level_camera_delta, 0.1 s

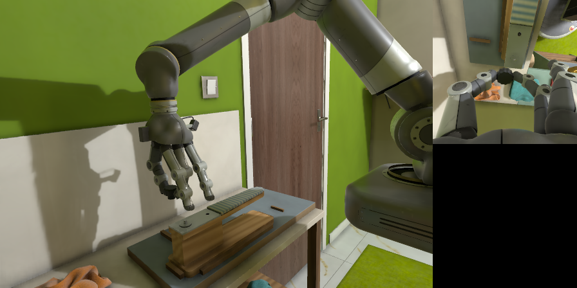R -120 205 569, -1 100 1, 74 1 -67, 29, tips 0 -28 175, 30 95 176, 0 25 177, -30 96 176. Camera 426, -1 18 98, 100 6 0

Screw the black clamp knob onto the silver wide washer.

R521494491499477499485t500519493i500500500m500470488r500499500
